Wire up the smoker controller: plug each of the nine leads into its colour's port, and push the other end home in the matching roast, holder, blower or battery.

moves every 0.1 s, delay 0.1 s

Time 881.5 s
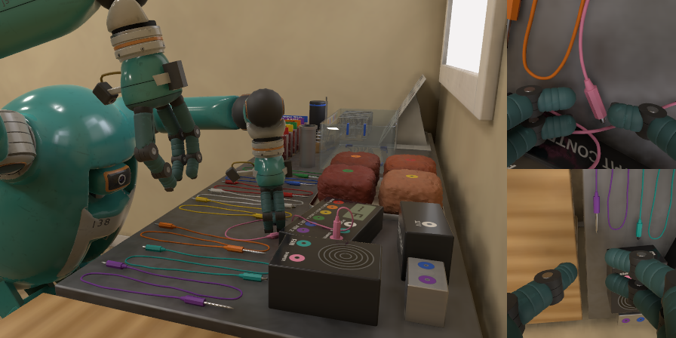C515 R476536379521598499530495595022t500480646i512519647m488519647e395505366 L510580440508600495501505600022t500520630i512481630m488481631e497533517

L500506500
L500505500
L500505500
L500505500
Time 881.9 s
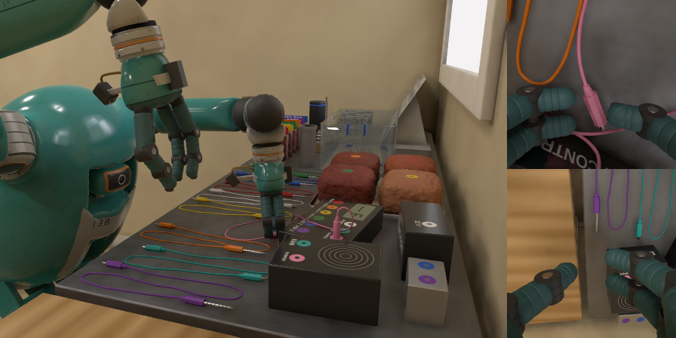C515 R476536379521598499530495595022t500480646i512519647m488519647e395505366 L510582440508600495501505600022t500520630i512481630m488481631e497534517

L500504500
L500504500
L500505500
L500505500
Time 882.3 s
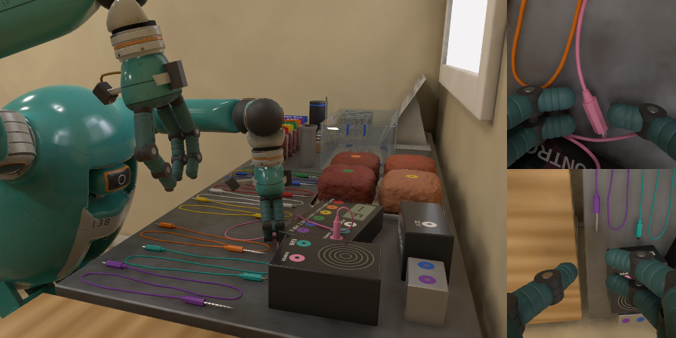C515 R476536379521598499530495595022t500480646i512519647m488519647e395505366 L509584440508600495501505600022t500520630i512481630m488481631e497536517

L501505500500500501500
L501498500
L501498500500500500500
hold
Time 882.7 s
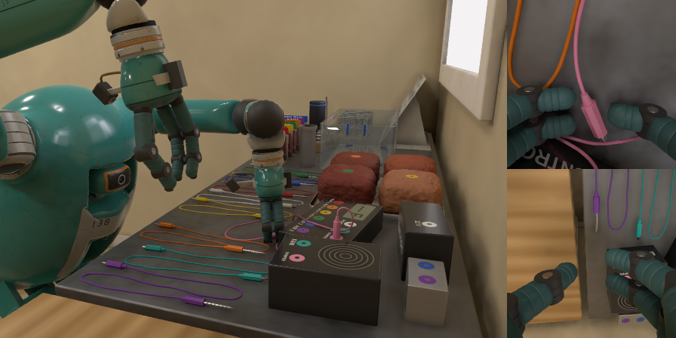C515 R476536379521598499530495595022t500480646i512519647m488519647e395505366 L509585440507600495501505600022t500520630i512481630m488482631e497536517

Lm500499500
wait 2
Lt500495500i500505500m500505500
L500500500
L500501501t500495500
